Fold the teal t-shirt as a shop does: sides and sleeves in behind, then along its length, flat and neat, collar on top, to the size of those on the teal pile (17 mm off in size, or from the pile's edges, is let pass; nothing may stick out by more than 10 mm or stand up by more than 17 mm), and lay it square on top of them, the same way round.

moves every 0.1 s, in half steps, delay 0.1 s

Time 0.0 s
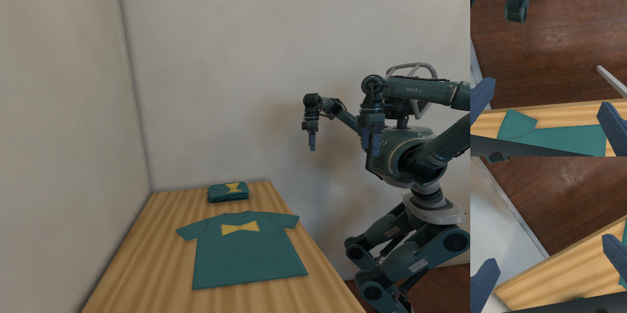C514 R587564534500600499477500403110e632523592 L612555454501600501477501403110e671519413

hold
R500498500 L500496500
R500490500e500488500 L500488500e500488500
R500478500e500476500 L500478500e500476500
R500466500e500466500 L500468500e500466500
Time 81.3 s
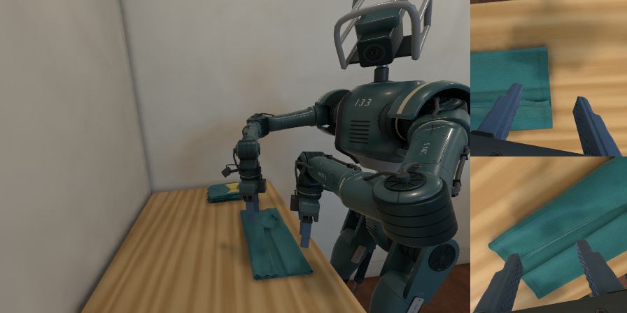C514 R508594427503600501526498597059e522531501 L543600403490599499480497402056e560542329

R504530450497474499500 L502522515502480503500
R505530451498476501497 L502522515502480503497
R504530457498478501500 L501520513503482501500
R504532461500482500497 L500518512503484501500e494510510
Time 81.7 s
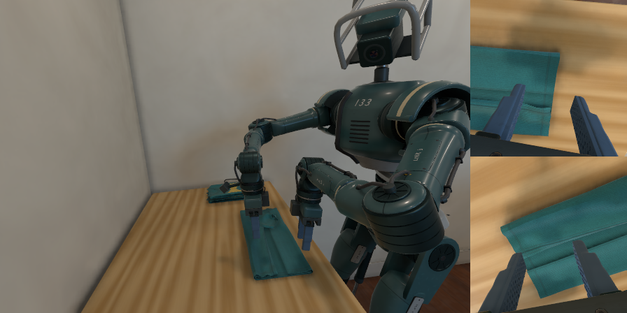C514 R509601416504600500506499600052e523535489 L543605407488599499496498400050e558547332

R502532467500486500500e509508463 L500518512503486501500
R503532469498486501500 L499516510501488502496
R503528473498488501500 L500514509501490502500
R504526477499490498500 L502512508500492500500
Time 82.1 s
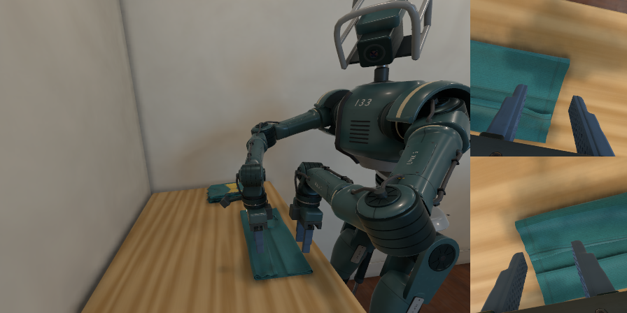C514 R510608408503600500495500600049e525538481 L543609409488599499506499400046e557549335

R500514488 L500508504
R500504496500498500497
R500500500
hold
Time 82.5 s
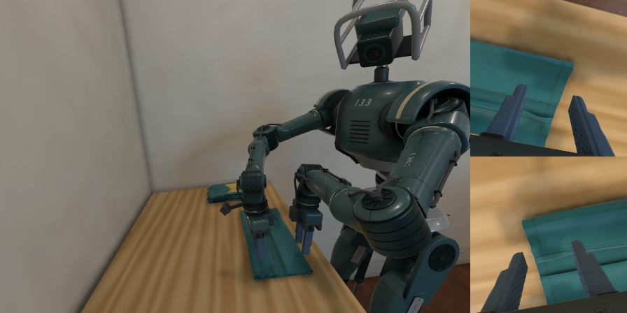C514 R510610406504600501491500600046e527540477 L543610410488599498509499400046e557551336

hold
hold
R500504500 L500504500
R500508500 L500510500502500499500
R499516498 L500516500
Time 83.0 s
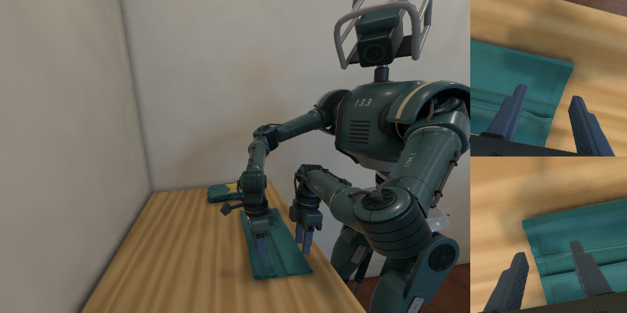C514 R510611406504600501491500600046e527540477 L543611410488599499508500400046e557551336

R499522498 L500522500501500497500
R499526498 L501528502
R497530499 L501532502501500497500
R499532498 L501532502501500497500
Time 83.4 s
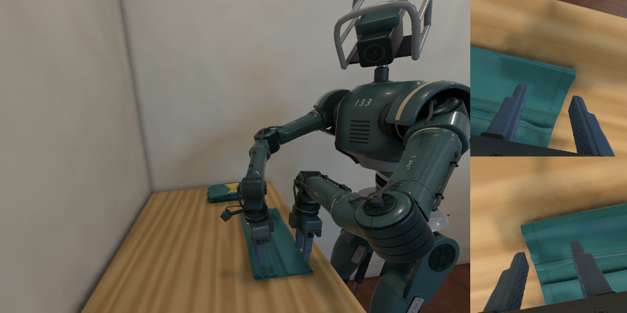C514 R510616406504600501491500600046e528543476 L543616410490599499508500400046e558553336

R499530498498500501500 L501532502501500497500
R499528498 L501530502501500497500
R497524499 L500526500501500497500
R499518498 L500518500
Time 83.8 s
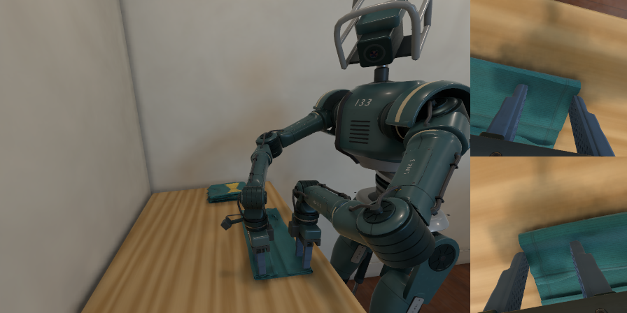C514 R509622406503600500491500600046e529546475 L543623410492600500509500400046e559556337

R500512500 L500512500
hold
hold
hold
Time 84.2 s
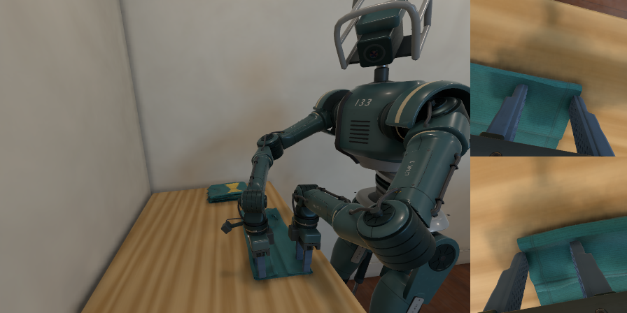C514 R509624406503600500491500600046e530548474 L543625410493600500509501400046e560557337

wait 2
R500502500 L498502501
R500506500 L498506501
R500508500 L500508500
R502508499 L500506500
R502508499 L500506500
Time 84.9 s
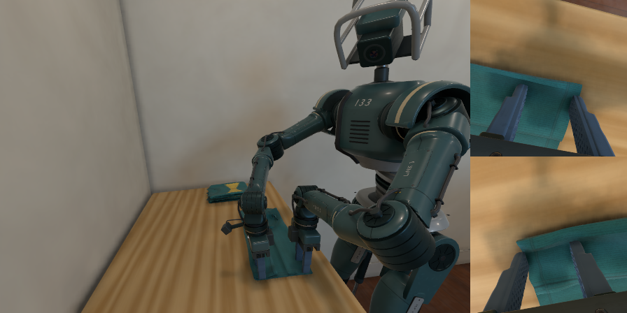C514 R509625406503600500491500600046e530548474 L543626410492600500509501400046e560558338

R500508500500502500495 L500506500499500498495
R499508503 L501506502
R500506504500500500494 L500506504500500500490
R499506507 L500506504
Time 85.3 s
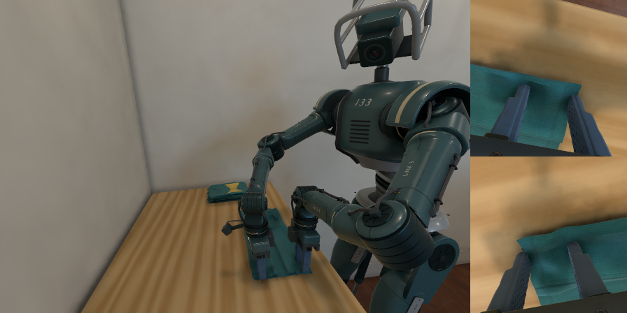C514 R509626406503600500492501600037e531549474 L543626411493600500509500400037e559558338

R499508507502500499494 L500506504500500500494
R499508510 L501506506
R499508510500500500493 L501506506500500500493
R499508510 L499506507
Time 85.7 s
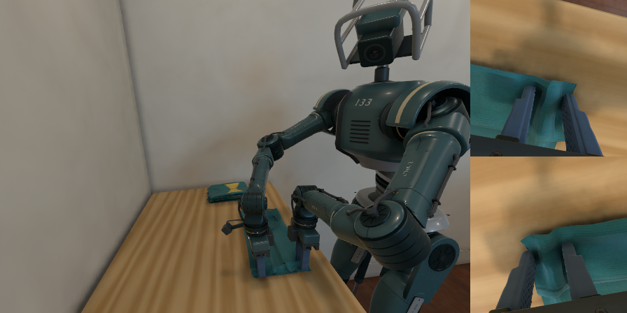C514 R509626407503600500492501600026e530549475 L543626412492600500509500400026e559558339

R499506510502500499494 L499506507501500497494
R499508510 L499506507
R499508510502500499493 L498506505500500500494
R499508510 L499506507
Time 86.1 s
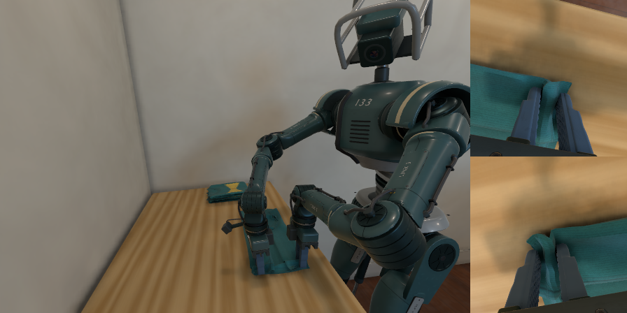C514 R509626408503600500491501600016e530549476 L543626413493600500509500400015e558559340

R499508510500500500493 L499506507500500500493
R498508508500500500493 L500506504502500499493
hold
L501506502
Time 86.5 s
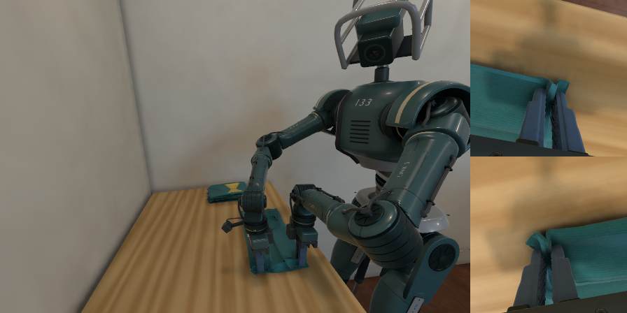C514 R509626409503600499491501600008e529549478 L543626414493600500508500400009e558559341

hold
hold
hold
hold
hold
hold
hold
hold
hold
hold
L501508502
hold
L501506502
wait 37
R498498505503502498500 L501498502
R497488506 L501488502499500498500
R497482504 L499482503497498499500
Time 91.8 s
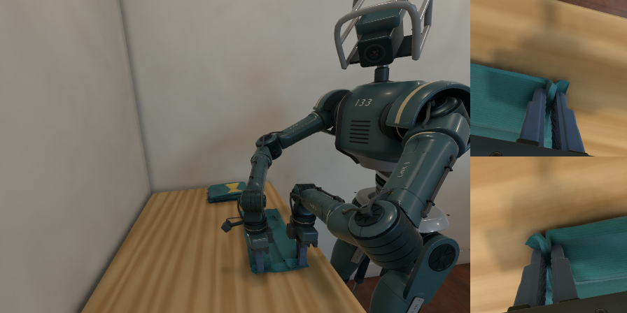C514 R509625409504600500492500600008e529549478 L543626414493600500508500400008e558559341

R499478503 L500478504
R499476503498500501500 L500476504498500501500
R497474504497500499500 L499474503
R498474505497500499500 L498474505498500501500
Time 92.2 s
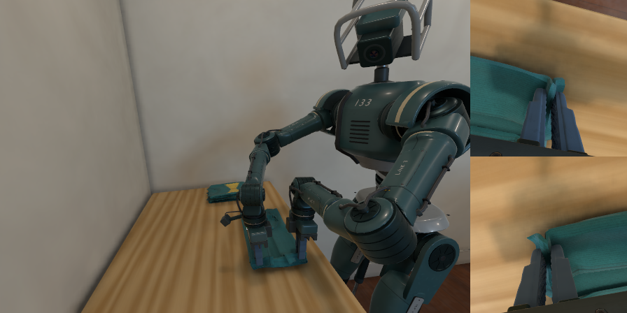C514 R509621410504600500492501600008e528546479 L543621415493600498509499400008e556558342

R498474505497500499500 L499474507497500499500
R499474507497500499500 L499474507496500500500
R499472507497500499500 L499472507
R499472510496500500500 L500470512496500500500
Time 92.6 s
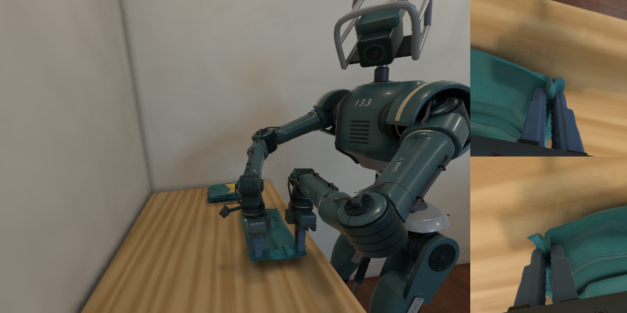C514 R509615412504600498492503600008e526544483 L543615416492600496509496400008e554556344

R498472513496500500500 L499470514496500500500
R498472517496500500500 L498472517496500500500
R498472517497500499500 L498472517496500500500
R499472519496500497500 L499472519496500500500e478486526
